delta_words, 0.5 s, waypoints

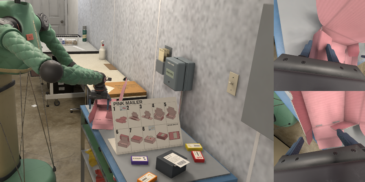R -213 789 1895, 0 100 0, 100 0 3, 110. L -156 812 2126, 59 77 -24, 2 -31 -95, 45. Base. Camera 893, 2 33 95, 100 -6 0

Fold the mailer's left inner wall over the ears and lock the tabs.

R right 2 down 14 away 2 cw 1 tipleft 8 L down 5 away 1 tipaway 1 close 2 B500500500
